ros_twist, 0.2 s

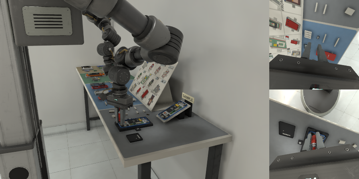R 274 25 40, 0 0 -100, -60 80 0, 15. L 338 348 133, 35 5 -94, -94 1 -35, 22. Base. Camera 106 -773 430, 27 92 -29, 96 -28 0

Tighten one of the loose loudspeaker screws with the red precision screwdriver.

right_twist: {linear: {x: -0.001, y: 0.004, z: 0.020}, angular: {x: 0.01, y: 0.00, z: 0.16}}
right_gripper: {position: 0.000}
left_twist: {linear: {x: 0.000, y: 0.000, z: 0.000}, angular: {x: 0.00, y: 0.00, z: 0.00}}
left_gripper: {position: 0.022}
cmd_vel: {linear: {x: 0.000, y: 0.000}, angular: {z: 0.00}}
